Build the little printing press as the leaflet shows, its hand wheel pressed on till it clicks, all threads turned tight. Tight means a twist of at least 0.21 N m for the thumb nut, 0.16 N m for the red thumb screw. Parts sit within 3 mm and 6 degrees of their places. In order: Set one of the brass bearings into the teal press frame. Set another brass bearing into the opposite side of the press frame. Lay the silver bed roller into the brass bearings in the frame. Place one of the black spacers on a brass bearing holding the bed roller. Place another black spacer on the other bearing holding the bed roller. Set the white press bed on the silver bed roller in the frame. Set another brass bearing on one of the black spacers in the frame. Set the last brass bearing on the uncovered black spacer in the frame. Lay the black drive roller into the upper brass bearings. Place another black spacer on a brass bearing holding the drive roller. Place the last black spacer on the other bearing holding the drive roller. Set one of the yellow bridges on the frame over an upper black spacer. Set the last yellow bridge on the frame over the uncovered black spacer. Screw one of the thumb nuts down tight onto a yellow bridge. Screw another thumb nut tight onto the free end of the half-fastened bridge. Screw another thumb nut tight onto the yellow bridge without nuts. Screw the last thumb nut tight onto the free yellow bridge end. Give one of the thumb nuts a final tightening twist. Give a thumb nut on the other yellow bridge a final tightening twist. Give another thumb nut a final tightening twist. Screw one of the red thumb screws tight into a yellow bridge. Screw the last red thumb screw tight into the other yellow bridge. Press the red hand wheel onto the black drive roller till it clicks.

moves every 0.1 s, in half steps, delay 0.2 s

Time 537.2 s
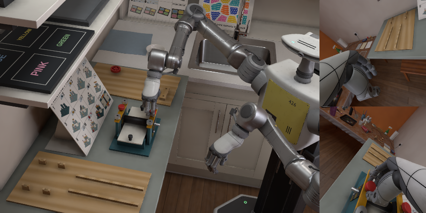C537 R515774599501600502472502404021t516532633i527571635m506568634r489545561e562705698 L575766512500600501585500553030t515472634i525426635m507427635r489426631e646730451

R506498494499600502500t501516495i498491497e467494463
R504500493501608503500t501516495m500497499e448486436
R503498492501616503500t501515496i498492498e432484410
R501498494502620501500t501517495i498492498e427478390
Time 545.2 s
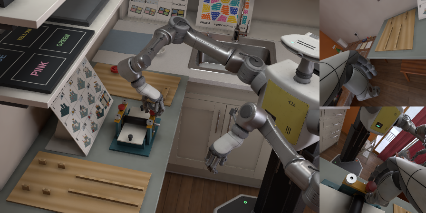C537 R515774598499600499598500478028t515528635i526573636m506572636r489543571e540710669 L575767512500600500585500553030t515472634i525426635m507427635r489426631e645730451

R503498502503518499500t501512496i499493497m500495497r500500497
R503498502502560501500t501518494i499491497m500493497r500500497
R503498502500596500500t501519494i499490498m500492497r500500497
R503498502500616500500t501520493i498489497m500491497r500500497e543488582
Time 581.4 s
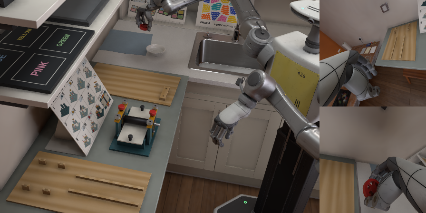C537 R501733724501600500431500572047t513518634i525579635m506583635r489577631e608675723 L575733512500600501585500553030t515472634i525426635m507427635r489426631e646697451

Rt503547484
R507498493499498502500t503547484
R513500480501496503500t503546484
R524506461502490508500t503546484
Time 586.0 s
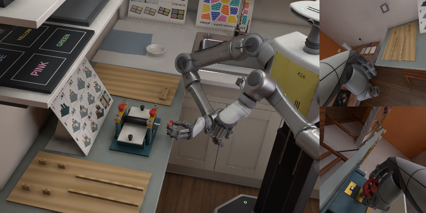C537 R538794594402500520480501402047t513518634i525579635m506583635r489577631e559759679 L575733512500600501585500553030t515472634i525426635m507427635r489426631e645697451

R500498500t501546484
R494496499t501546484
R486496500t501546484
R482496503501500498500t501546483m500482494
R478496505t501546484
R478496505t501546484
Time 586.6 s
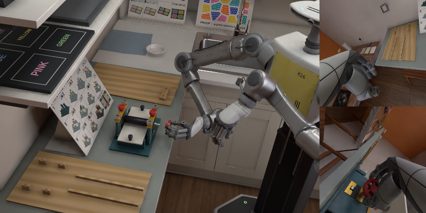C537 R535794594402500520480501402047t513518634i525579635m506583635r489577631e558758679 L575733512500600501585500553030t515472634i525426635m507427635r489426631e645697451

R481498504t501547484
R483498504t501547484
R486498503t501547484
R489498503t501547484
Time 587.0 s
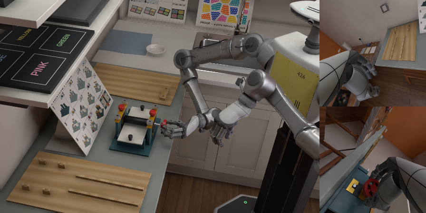C537 R531793595402501520480501402047t513517634i525579635m506583635r489577631e557754681 L575733512500600501585500553030t515472634i525426635m507427635r489426631e645697451

R493498503t501547484
R497498501t501547484e492494495
R500498500t501547484
Rt501547484
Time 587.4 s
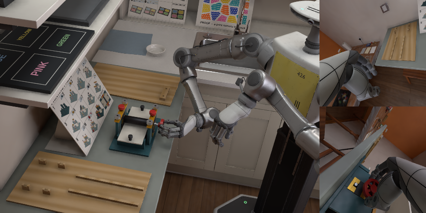C537 R528793596402501520480501402047t513517634i525579635m506583635r489577631e557753682 L575733512500600501585500553030t515472634i525426635m507427635r489426631e645697451

Rt501547484
Rt501547484
Rt501547484
R500498500t501547484
R496498502t501547484
R492498502t501547484
R489498503t501547484
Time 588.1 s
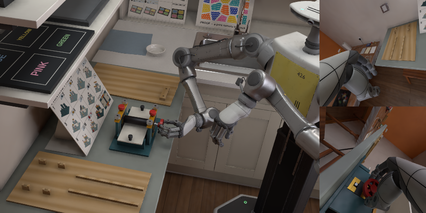C537 R528793596402501520480501402047t513517634i525579635m506583635r489577631e556752681 L575733512500600500585500553030t515472634i525426635m507427635r489426631e645697451

R486496503t501547484
R485498505t501547484
R485498505t501547484
R482498505t501547484
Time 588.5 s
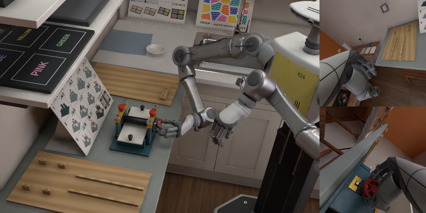C537 R525793596402501520480501402047t513517634i525579635m506583635r489577631e555751682 L575733512500600501585500553030t515472634i525426635m507427635r489426631e645697451

R480498506t501547484
R478498505t505547483i497475492m500484496r500494499
Rt505547483
Rt505547483
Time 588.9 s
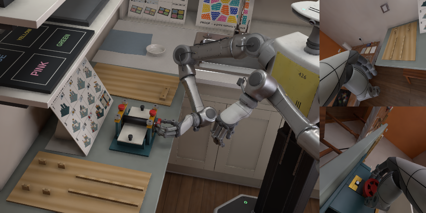C537 R524793596402501520480501402047t513517634i525578635m506583634r489577631e555750682 L576733512499600501585500553030t515472634i525426635m507427635r489426631e645697451

Rt505548484r500494499
Rt505548484
Rt505548484
R484498507t505548484
R488498504t505548484
R493498503t505548484
R501498503t505548484
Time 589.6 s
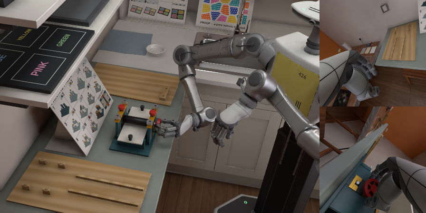C537 R524793596402501520480501402047t513517634i525578635m507583635r489576631e555750682 L576733512499600501585500553030t515472634i525426635m507427635r489426631e645698451

R506498501t505548484
R514498500t505547483r500493498
R517498499t505547483
R520498498t505547483
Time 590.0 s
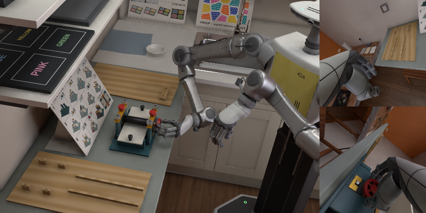C537 R525793596402501521479501402047t513517634i525578635m506583635r489576631e555751682 L575733512500600501585500553030t515472634i525426635m507427635r489426631e645697451

R518498497t505547483
Rt505547483
Rt505547484
Rt505547484
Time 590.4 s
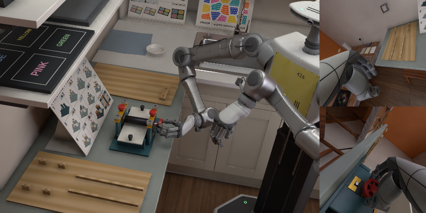C537 R526793596402501520480501402047t513517634i525578635m506583635r488576631e556752682 L575733512500600500585500553030t515472634i525426635m507427635r489426631e645697451

Rt505547484
Rt505547483
Rt505547484
Rt505547484
R507498500t505547484
R503498499t505547484
R497498501t505547484r501494499
R496498502t505548484
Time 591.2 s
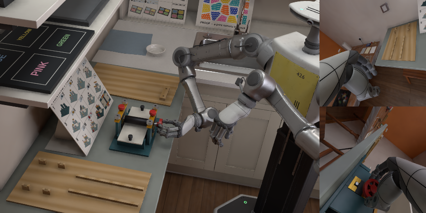C537 R526793596402501520480501402047t513517634i525578635m506583635r488576631e556752682 L575733512500600500585500553030t515472634i525426635m507427635r489426631e645697451

R494498501t505548484
Rt505547484
Rt505547484r500493498
Rt505548484
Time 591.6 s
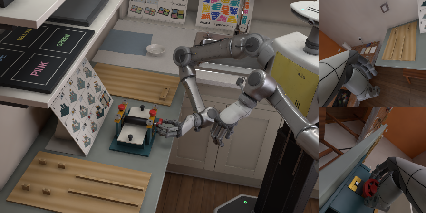C537 R526793596402501520480501402047t513517634i525578635m506583635r489576631e556751682 L575733512499600501585500553030t515472634i525426635m507427635r489426631e645697451

Rt505548484
Rt504539489i498480494m500487497r500495499
Rt501516498i499492499m500495499r500498500
Rt500499500i500501500m500500501r500501500
Rm500501500
Ri500501500r500501500
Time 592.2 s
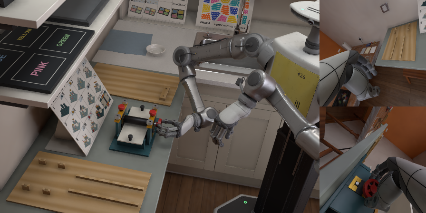C537 R525793596402501520480501402049t513516634i525579635m506583635r488576631e556751682 L575733512500600501585500553030t515472634i525426635m507427635r489426631e645697451

Rt500501500m500501500r500501500
Rt500499500i500502500m500503500r500503500
Rt499495500i500507500m500507500r500508500
Rt499493500i499511500m500509500r500512500
Rt499495500m500507500r500511500
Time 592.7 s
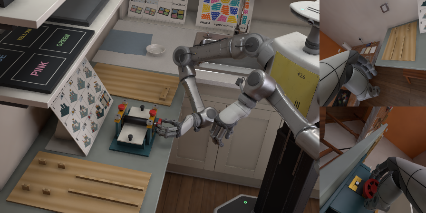C537 R525793596402501520480501402053t513514634i525581635m507585635r488579631e556751682 L575733512500600501585500553030t515472634i525426635m507427635r489426631e645697451

Rt500499500i500504500m500503500
Rt500501500
R504498500t500502500m500498500
R511498497e496502491
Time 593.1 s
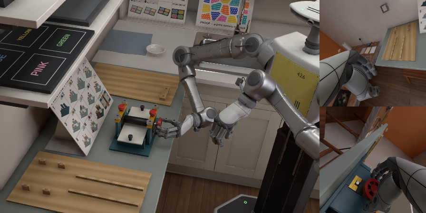C537 R525793596402501520480501402069t512508634i525591635m507594635r488592631e556751682 L575733512500600501585500553030t515472634i525426635m507427635r489426631e645697451

R521498497t500499500i500503500m500501500r500502500
R539498491t499495500i500506500m500505500r500506500
R557496488t499492500i500509500m500508500r501509500
R569484484t499493500
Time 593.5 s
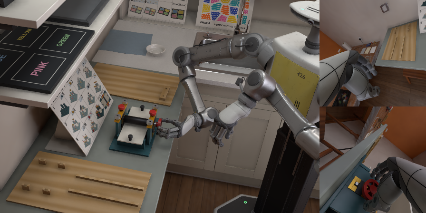C537 R527793596402501520480501402067t512509634i525592635m507593635r488593631e556752682 L575733512500600500585500553030t515472634i525426635m507427635r489426631e645697451

R569470484e509532478
R558452487r500501500e504520479
R544438490e500510486
R530440493e506510494
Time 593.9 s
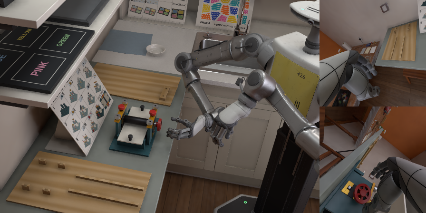C537 R540790593402501520480501402083t511501634i525601635m507601635r489601631e558758679 L575733512500600500585500553030t515472634i525426635m507427635r489426631e645697451

R521448497501502503500e515516502
R513464499e512512503
R507478500
hold
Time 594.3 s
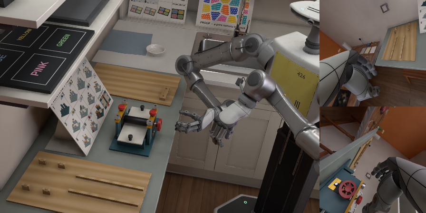C537 R547778592402501521479501402084t510501634i525601635m507601635r489602631e560761678 L575733512500600501585500553030t515472634i525426635m507427635r489426631e645697451

hold
hold
hold
hold
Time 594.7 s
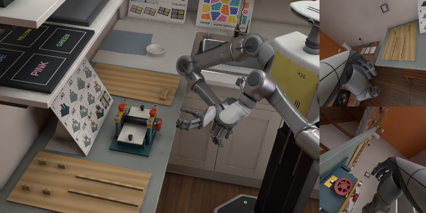C537 R547776592402500521479501402084t510501634i525601635m507601635r489602631e561762678 L575733512500600501585500553030t515472634i525426635m507427635r489426631e645697451

hold
hold
hold
hold
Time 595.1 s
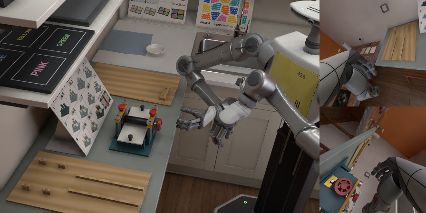C537 R547776592402500521479501402084t510501634i525601635m507601635r489602631e561762678 L575733512500600501585500553030t515472634i525426635m507427635r489426631e645697451

hold
hold
hold
hold
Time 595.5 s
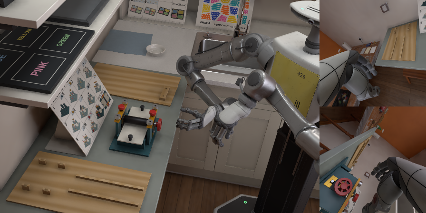C537 R547776592402500521479501402084t510501634i525601635m507601635r489602631e561762678 L575733512500600501585500553030t515472634i525426635m507427635r489426631e645697451

done
